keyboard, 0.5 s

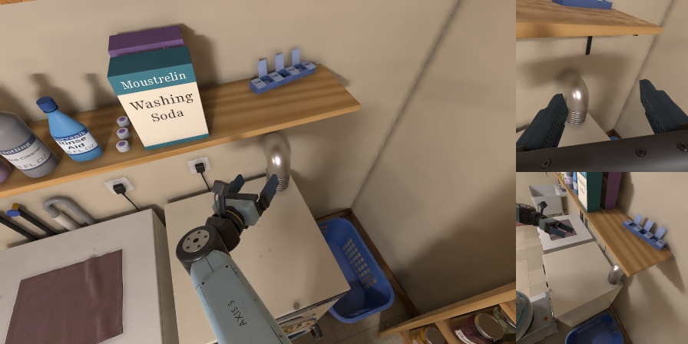R -15 492 362, 41 20 89, 87 -39 -31, 88. Camera 949, -2 78 62, 100 2 0

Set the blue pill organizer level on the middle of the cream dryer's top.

> d29 r81 w75 i9 q15 j10 x16
